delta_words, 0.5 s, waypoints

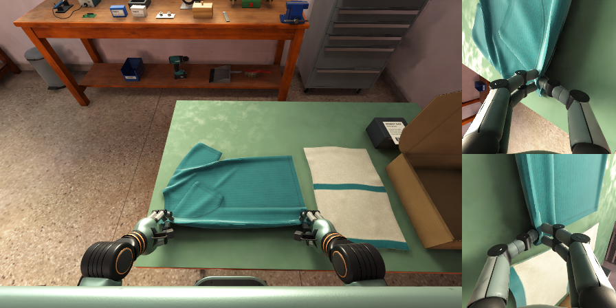R 233 647 200, -7 81 58, 6 -58 81, 3, tips 0 -10 144, 12 10 146, -12 10 146. L -197 645 202, 20 80 57, 13 56 -82, 0, tips 0 8 143, 12 -8 145, -12 -8 145. Base. Head 0 54. Camera 675, 0 81 58, 100 0 0

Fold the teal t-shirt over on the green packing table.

R up 1 open 14t500492501i500507501m500507501 L right 0 open 18t500510502i500492501m500491501 B500500500
